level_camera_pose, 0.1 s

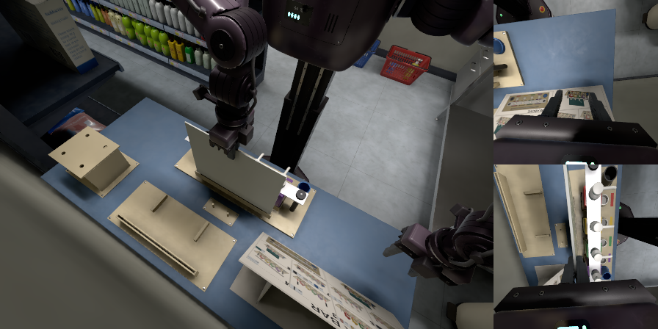R -15 462 328, -1 100 0, 53 0 85, 4. L 381 534 85, 0 100 0, 73 0 -68, 51. Base. Camera 719, 4 84 54, 100 -4 0
R496615332499600500553500585004 L595633271500600500573500432051 B500500500

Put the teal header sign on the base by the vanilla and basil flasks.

R496617332500600500553500585000 L595634271500600500573500432051
